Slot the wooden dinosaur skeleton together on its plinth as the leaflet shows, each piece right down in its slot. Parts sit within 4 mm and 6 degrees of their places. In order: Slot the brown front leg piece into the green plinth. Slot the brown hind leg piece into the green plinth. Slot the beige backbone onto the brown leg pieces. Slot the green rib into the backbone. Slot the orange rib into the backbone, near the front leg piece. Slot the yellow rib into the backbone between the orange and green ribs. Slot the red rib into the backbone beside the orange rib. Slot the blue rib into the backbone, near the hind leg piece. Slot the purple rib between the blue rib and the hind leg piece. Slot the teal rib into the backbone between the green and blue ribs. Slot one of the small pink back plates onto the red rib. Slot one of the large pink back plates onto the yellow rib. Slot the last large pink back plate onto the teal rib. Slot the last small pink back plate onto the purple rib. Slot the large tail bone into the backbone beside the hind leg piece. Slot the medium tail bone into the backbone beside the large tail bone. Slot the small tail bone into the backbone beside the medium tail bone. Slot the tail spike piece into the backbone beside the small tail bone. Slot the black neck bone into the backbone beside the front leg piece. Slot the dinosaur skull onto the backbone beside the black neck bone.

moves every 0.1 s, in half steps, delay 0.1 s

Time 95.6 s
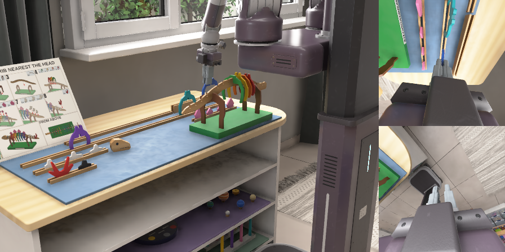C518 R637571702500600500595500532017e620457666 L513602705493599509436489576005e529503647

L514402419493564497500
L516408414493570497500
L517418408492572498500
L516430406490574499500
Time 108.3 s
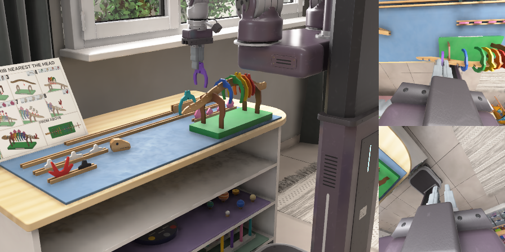C518 R637571702500600500595500532017e620457666 L506578644498600500580502560005e523461611

L558534526502474496500
L532544514502486496500
L512538504
L502526499
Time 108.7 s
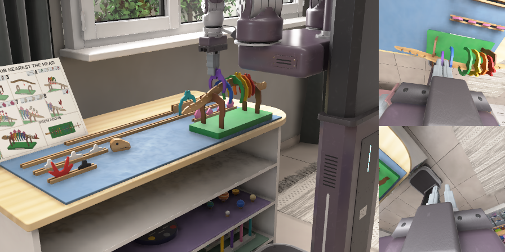C518 R637571702500600500595500532017e620457666 L517585649500600499569501573005e528466619

L501512497
hold
hold
L499500498
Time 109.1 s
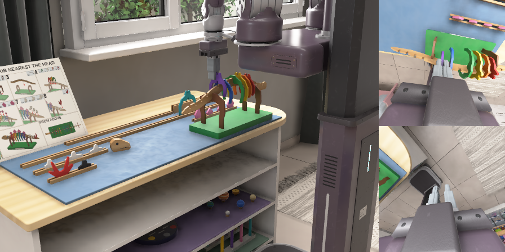C518 R637571702500600500595500532017e620457666 L517588649500600500569500573005e528468621

hold
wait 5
L498500497
hold
hold
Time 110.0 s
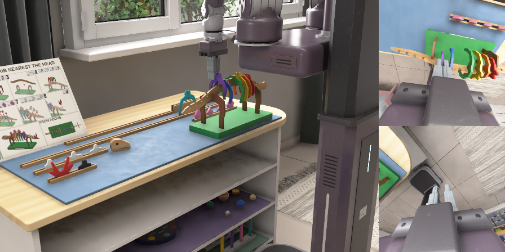C518 R637571702500600500595500532017e620457666 L517588649500600500569500573005e527468621

hold
hold
hold
L499498498
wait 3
L499500498
L499504498501500502500
L499508498
L501508497
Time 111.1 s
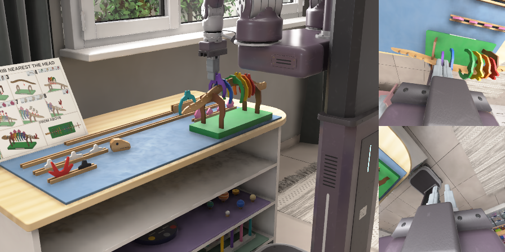C518 R637571702500600500595500532017e620457666 L517589649500600500569500573005e527469621

L501508497
L499510498
L499510498
L499510498
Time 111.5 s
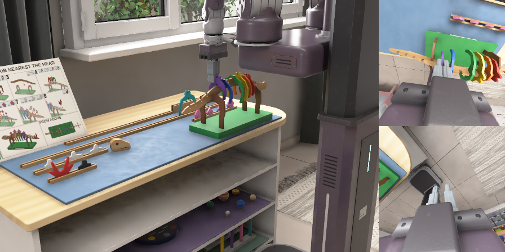C518 R637571702500600500595500532017e620457666 L517591649499600500569500573005e527470622

L499510498
L501508497
L501508497
L499508498
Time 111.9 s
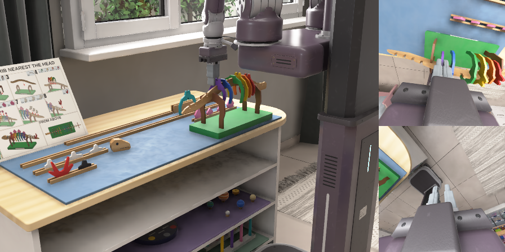C518 R637571702500600500595500532017e620457666 L517593649499600500569500573005e527472623

L499506498
hold
hold
L499500498
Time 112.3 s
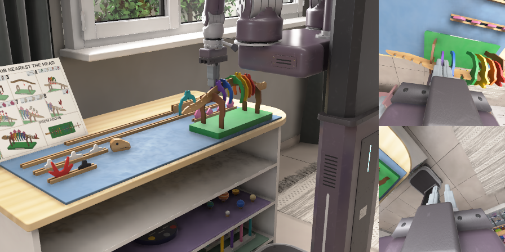C518 R637571702500600500595500532017e620457666 L517594649499600500569500573005e526473624

hold
hold
hold
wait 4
L499500498500500500514
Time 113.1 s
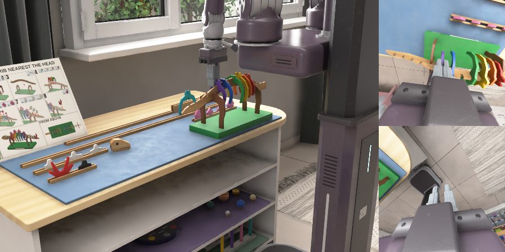C518 R637571702500600500595500532017e620457666 L517594649499600500569500573005e526473624

L499500498500500500511
L501502497
hold
hold
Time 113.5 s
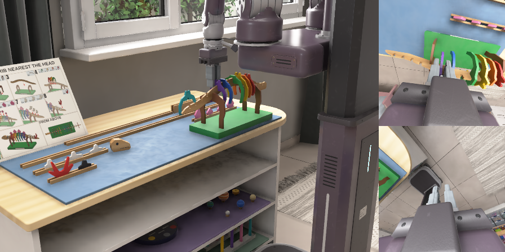C518 R637571702500600500595500532017e620457666 L517595649499600500569500573016e526473624

hold
L498494497
L499474498
L498456501500502500500
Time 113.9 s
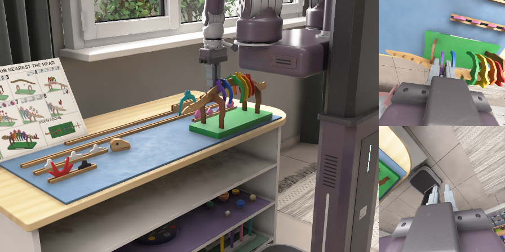C518 R637571702500600500595500532017e620457666 L517594649499600500569500573016e526473624

L495446510500510500500
L490446522500522500500
L481462542500544500500
L470478560499562498500
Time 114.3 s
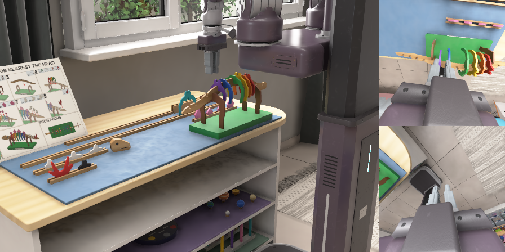C518 R637571702500600500595500532017e620457666 L515582653499600501578500563016e528466619

L466494572499570498500
L465504577500574500500
L465514577501578502500
L464524575503578501500
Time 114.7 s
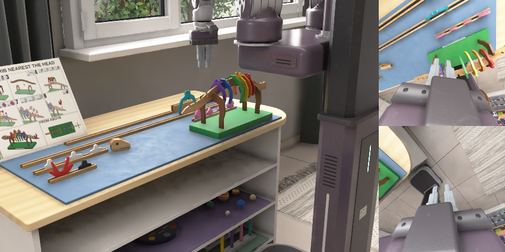C518 R637571702500600500595500532017e620457666 L508582669500600499599500513016e525471626

L464534575502576499500
L465542574503576501500
L467556569503570501500
L472564559503560501500
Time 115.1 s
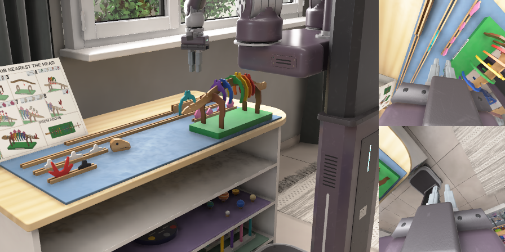C518 R637571702500600500595500532017e620457666 L500590686500600499590500456016e520485636

L481562542503542501500
L488554523504524502500
L496540509504512502500
L498524501
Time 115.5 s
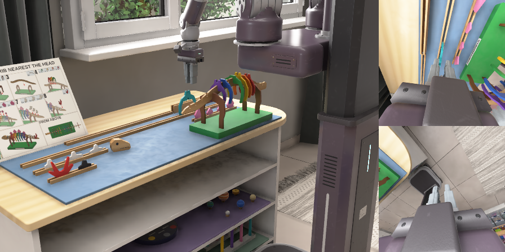C518 R637571702500600500595500532017e620457666 L497603695500600499574500432016e517503643

L499510498
hold
L501500497502500499500
hold
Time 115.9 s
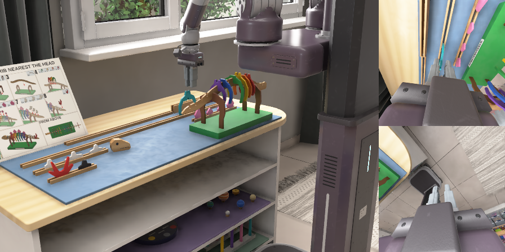C518 R637571702500600500595500532017e620457666 L497605695499600500573501432016e517505644

hold
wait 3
L499514498
L499530498
L499534498
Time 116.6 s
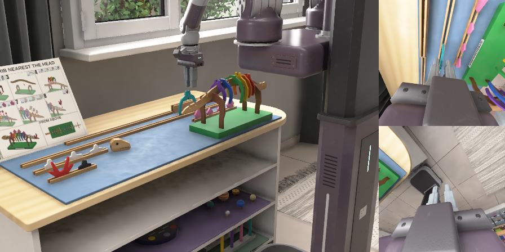C518 R637571702500600500595500532017e620457666 L497606695500600501573501432016e517507644

L501532497
L501524497
L501512497
L499504498
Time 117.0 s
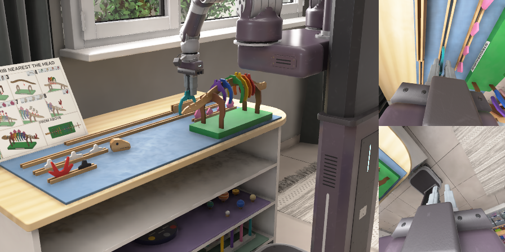C518 R637571702500600500595500532017e620457666 L496614695500600500573500432016e516513645

hold
hold
L501498497
L501498497500498500484
hold
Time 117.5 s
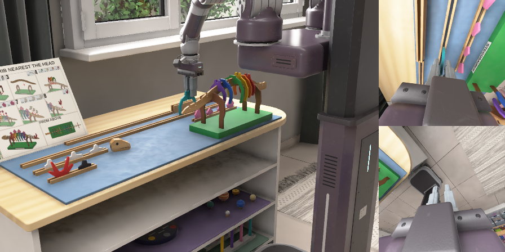C518 R637571702500600500595500532017e620457666 L496614695500600501573501432016e516513645

hold
hold
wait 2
L501478497
L501452495501498502500
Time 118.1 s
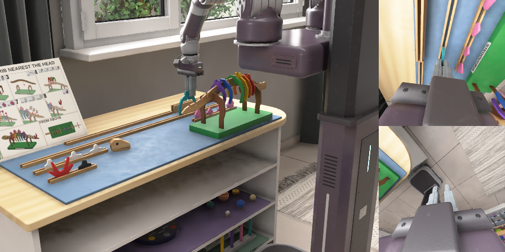C518 R637571702500600500595500532017e620457666 L496614695500600500574500432005e516514645

L509426488500486500500
L521406476499472498500
L531396463499458498500
L537396452497444499500
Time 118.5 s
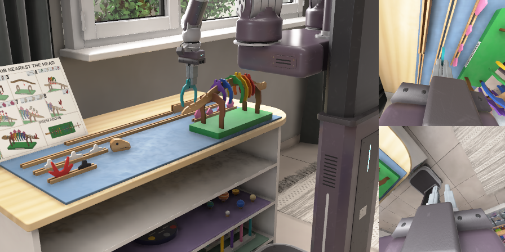C518 R637571702500600500595500532017e620457666 L498600693499600502581502441005e518498642

L543402444497434499500
L550410440496428498500
L551420437496426498500
L551432437496424498500
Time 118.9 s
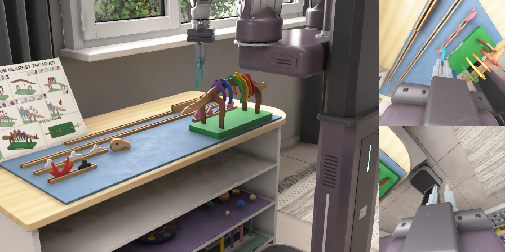C518 R637571702500600500595500532017e620457666 L508579681499600502599501485005e525476631

L551448437496424498500
L550464440497426499500
L545488443499432498500
L540510450499442498500
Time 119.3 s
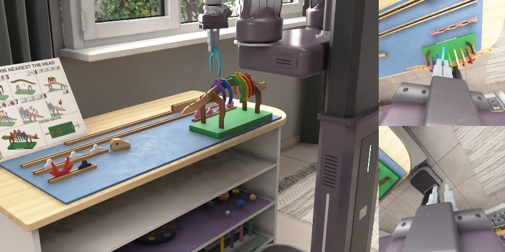C518 R637571702500600500595500532017e620457666 L519567668499600501591501541005e533462620

L530542461499454498500
L520564472499466498500
L510568482500480500500
L505558492
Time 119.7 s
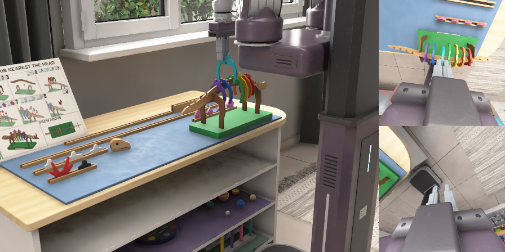C518 R637571702500600500595500532017e620457666 L526576660500600500571500571005e535463619

L501540495
L500522496
L500510496
hold
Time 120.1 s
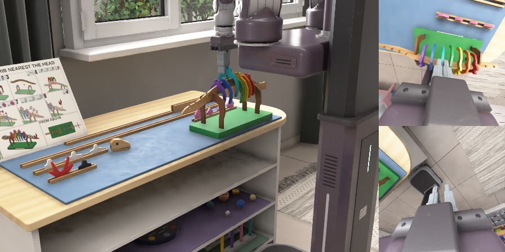C518 R637571702500600500595500532017e620457666 L527585659500600500569500573005e534469624

hold
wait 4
L499500498
L497502499500498500500
L497504499
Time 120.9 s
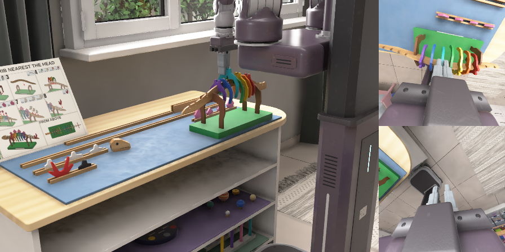C518 R637571702500600500595500532017e620457666 L527586659500600500569500573005e534469624

L499506498
L501508497502500499500
L501508497
L499508498
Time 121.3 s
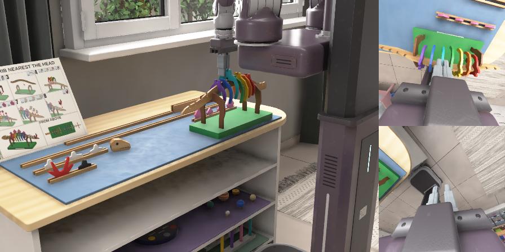C518 R637571702500600500595500532017e620457666 L526588659500600500568500573005e534470625

L499510498
L499510498
L499508498
L499508498
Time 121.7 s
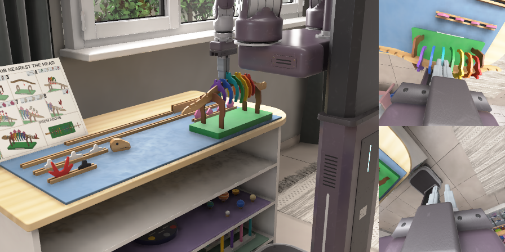C518 R637571702500600500595500532017e620457666 L526590659500600501568500573005e533472626

L501510497
L501506497
hold
hold
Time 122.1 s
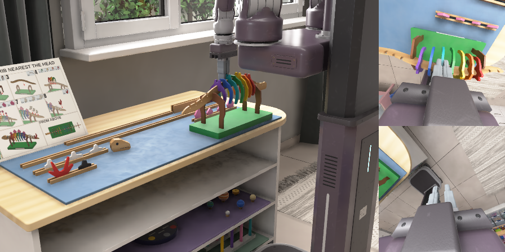C518 R637571702500600500595500532017e620457666 L527592659500600501568500573005e533473627

L499502498500500500514
L499500498500500500511
hold
hold
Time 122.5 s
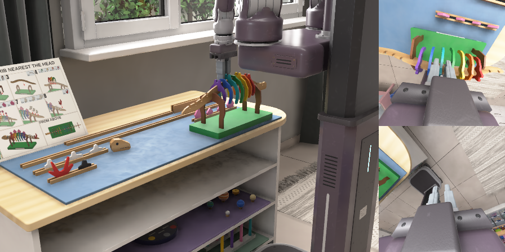C518 R637571702500600500595500532017e620457666 L526592660500600500568500573016e533474628

hold
hold
L501488497
L499466498
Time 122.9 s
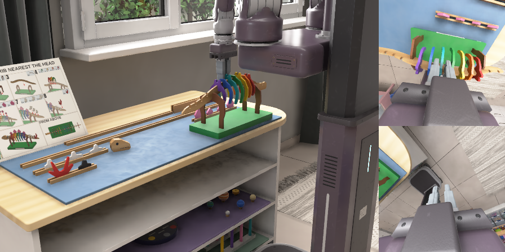C518 R637571702500600500595500532017e620457666 L526592660500600500568500573016e533473627

L497452499500504500500
L496450505500512500500
L494464513500526500500
L489488525500542500500
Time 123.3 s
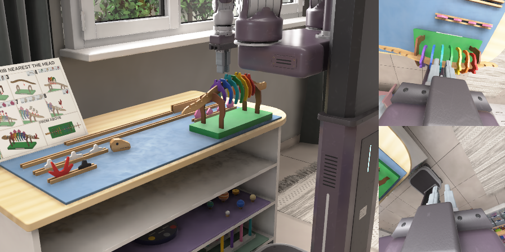C518 R637571702500600500595500532017e620457666 L526583660500600501571499570016e534468623

L484510535500558500500
L479530543500570500500
L477544544500576500500
L478554546500580500500
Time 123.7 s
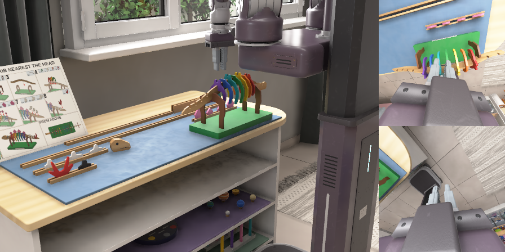C518 R637571702500600500595500532017e620457666 L523585668500600500594500535016e532472628

L480564545501580502500
L478572546503578501500
L479578543503576501500
L480584540503572501500
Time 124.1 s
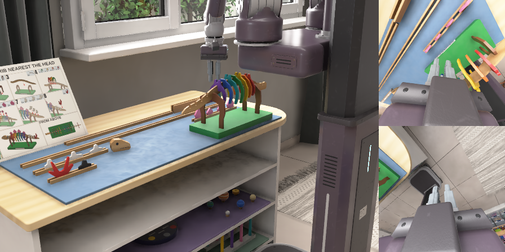C518 R637571702500600500595500532017e620457666 L518598678500600499597500475016e529486638

L485582533503558501500
L490572522503540501500
L494554513504524500500
L498534504503510501500
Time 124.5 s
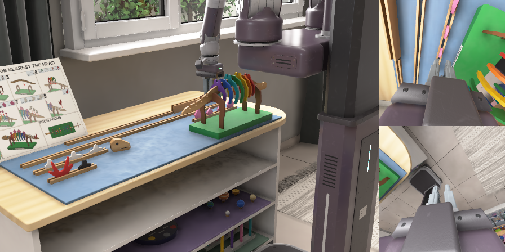C518 R637571702500600500595500532017e620457666 L515616686500600499576499436016e526505644

L500518500
L502506499503500501500
hold
hold
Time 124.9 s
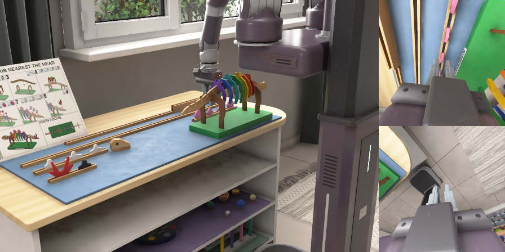C518 R637571702500600500595500532017e620457666 L514621687500600500573500432016e526510645

hold
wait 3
L501512497
L501526497
L499528498
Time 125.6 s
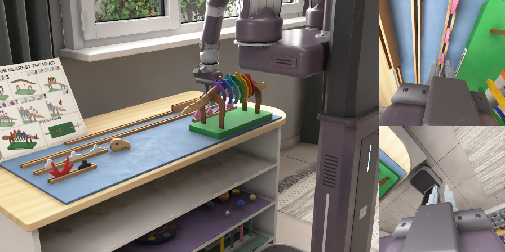C518 R637571702500600500595500532017e620457666 L515623687500600501573501432016e526511645

L500524496
L500518496
L501510497
L501504497
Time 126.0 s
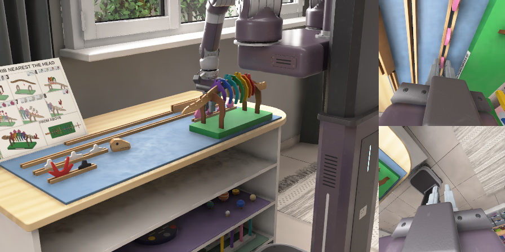C518 R637571702500600500595500532017e620457666 L514628687500600501573501432016e525516646

hold
hold
L499498498501500502484
hold
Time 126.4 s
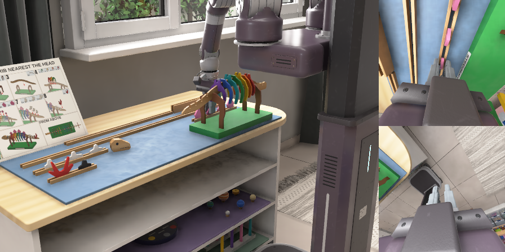C518 R637571702500600500595500532017e620457666 L514629687500600501573501432016e525516646

hold
hold
hold
hold
L501474497
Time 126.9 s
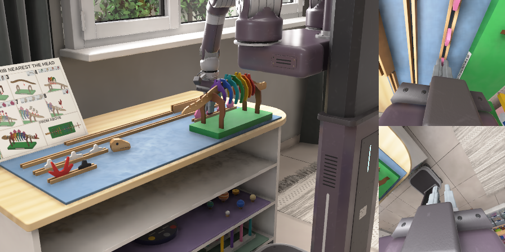C518 R637571702500600500595500532017e620457666 L514629687499600501573501432005e526516646

L503448498
L513420495
L527398491499500498500
L545390485
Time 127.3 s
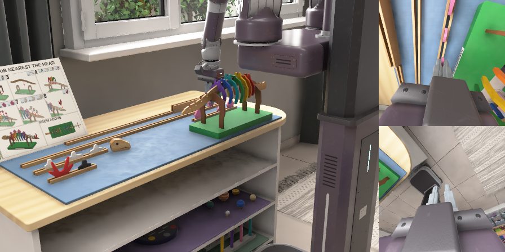C518 R637571702500600500595500532017e620457666 L516616686499600502573502432005e527506645

L560390480
L573398475
L580406473
L582420474496500498500
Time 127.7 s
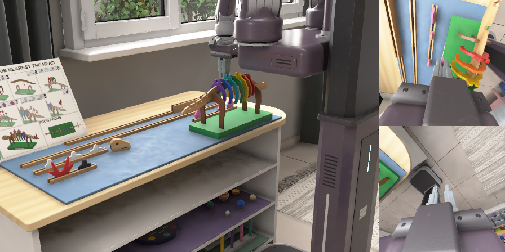C518 R637571702500600500595500532017e620457666 L530593682499600502573502432005e535485638

L580438473
L568460478
L554482481
L532502488
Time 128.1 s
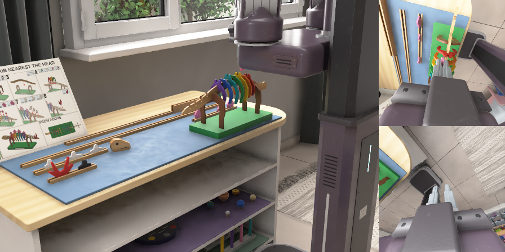C518 R637571702500600500595500532017e620457666 L547581677499600501573501432005e545473631

L513512495
L503510498
hold
hold
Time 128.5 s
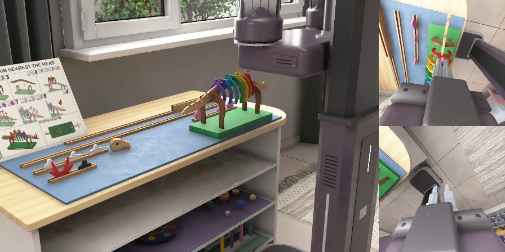C518 R637571702500600500595500532017e620457666 L550583676500600500573500432005e548473631

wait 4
L498500497
L498502497503500498500
L496504498
L496506498502502499500
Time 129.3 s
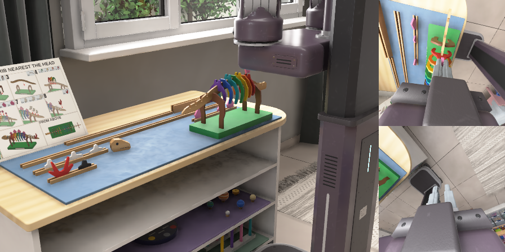C518 R637571702500600500595500532017e620457666 L549584676501600502573500432005e547473631

L499508498
L501508497
L501510497
L499510498
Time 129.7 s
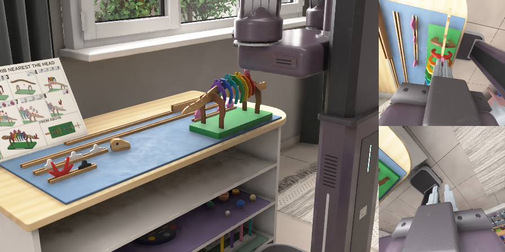C518 R637571702500600500595500532017e620457666 L549586676501600502573500431005e547474632

L499508498
L499508498
L499506498
hold
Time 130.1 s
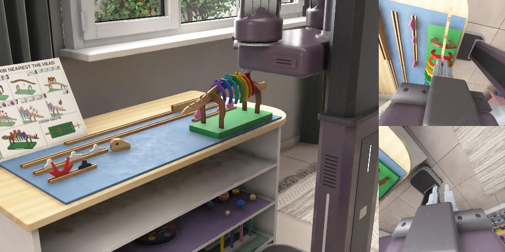C518 R637571702500600500595500532017e620457666 L549588676501600502573500431005e547476633

hold
L501500497500500500514
L501500497500500500511
hold
